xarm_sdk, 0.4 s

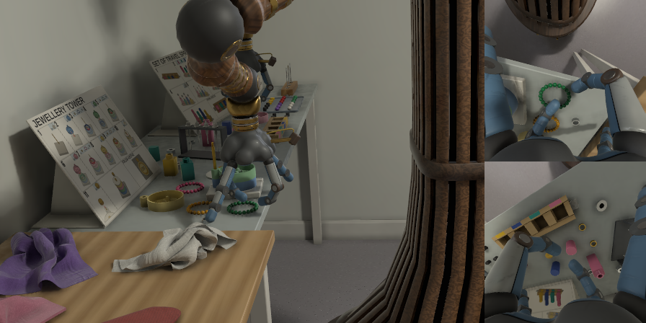R 457 -477 118, 0 1 -100, 97 25 0, 27, tips 0 -24 163, 146 0 157, 0 23 162, -146 0 157. L 379 172 24, 0 0 -100, -84 54 0, 38, tips 0 29 163, 146 0 157, 0 -29 163, -145 0 159. Base. Camera 173 1620 566, 14 -95 -29, -99 -12 -9
right.set_servo_cartesian([456.7, -476.5, 118.2, 179.8, -0.4, 104.6])
right.set_gripper_position(118)
right.move_thumb(0.0, -23.8, 163.2)
right.move_index(146.1, -0.1, 157.3)
right.move_middle(0.1, 23.0, 162.4)
right.move_ring(-145.9, -0.1, 157.5)
left.set_servo_cartesian([379.3, 172.4, 23.6, 180.0, -0.1, -122.8])
left.set_gripper_position(165)
left.move_thumb(0.0, 29.0, 162.6)
left.move_index(146.3, -0.2, 157.3)
left.move_middle(0.1, -28.6, 162.6)
left.move_ring(-144.5, -0.3, 159.0)
base.move(0.0, 0.0, 0.0)

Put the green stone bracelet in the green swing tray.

right.set_servo_cartesian([461.5, -591.7, 101.6, 180.0, -0.2, 112.2])
right.move_thumb(0.0, -23.8, 163.3)
right.move_index(146.2, -0.1, 157.2)
right.move_middle(0.2, 23.2, 162.4)
right.move_ring(-145.9, -0.1, 157.4)
left.set_servo_cartesian([379.5, 172.0, 23.6, 180.0, -0.1, -122.8])
left.move_thumb(0.0, 29.4, 162.5)
left.move_index(146.1, -0.2, 157.4)
left.move_middle(0.1, -28.5, 162.7)
left.move_ring(-145.7, -0.3, 157.9)
base.move(0.1, 0.0, 0.0)
